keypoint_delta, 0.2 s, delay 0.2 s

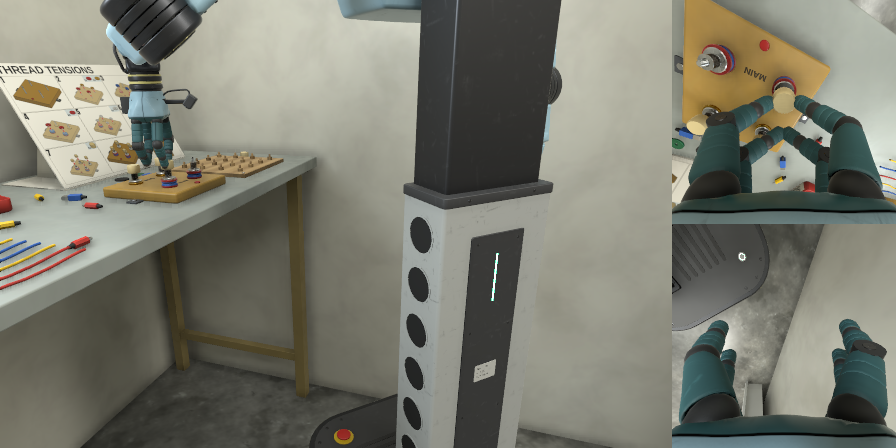R 356 548 1037, -8 98 20, 1 -20 98, 112, tips 19 -66 131, 19 66 131, -19 66 131, -19 -66 131. L -360 160 899, 0 100 0, 11 0 -99, 18, tips 20 17 130, 19 -17 131, -19 -5 127, -19 4 127. Base. Camera 1076, 0 31 95, 100 1 0

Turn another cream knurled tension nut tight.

R500500500500500500500500500t500500500i500500500m500500500r500500500 L500500505493500516509500484t499474487i501542472m500526481r500475482 B500500500
